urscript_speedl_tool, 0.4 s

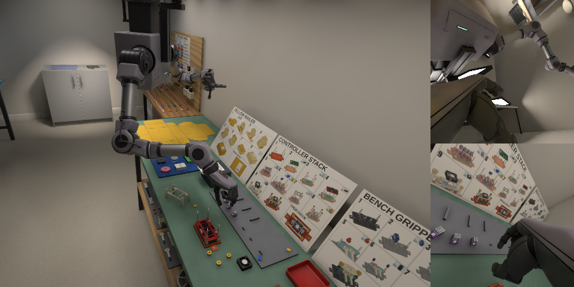R 87 624 759, 4 96 -27, 98 -9 -17, 17, tips 15 24 124, 22 68 125, 5 44 74, -11 40 66, -27 38 59. L 32 311 1387, 64 -18 -75, 74 39 54, 96, tips 15 12 123, 26 -105 124, 5 -106 125, -16 -106 122, -40 -102 103. Base. Camera 727, 3 44 90, 100 -7 0

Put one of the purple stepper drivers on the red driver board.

speedl(in_tool([0.111, 0.060, 0.063, -0.43, -0.38, -0.71]), a=5) # right
rq_move(220) # right
set_thumb([-0.001, -0.010, 0.001]) # right
set_index([0.002, 0.006, 0.002]) # right
set_middle([0.000, 0.000, 0.005]) # right
set_ring([0.000, 0.001, 0.004]) # right
set_little([0.001, 0.000, 0.004]) # right
speedl(in_tool([0.000, 0.000, 0.000, 0.00, 0.00, 0.00]), a=5) # left
rq_move(0) # left
set_thumb([0.000, 0.000, 0.000]) # left
set_index([0.000, 0.000, 0.000]) # left
set_middle([0.000, 0.000, 0.000]) # left
set_ring([0.000, 0.000, 0.000]) # left
set_little([0.000, 0.000, 0.000]) # left
set_base([0.001, 0.000, -0.001])
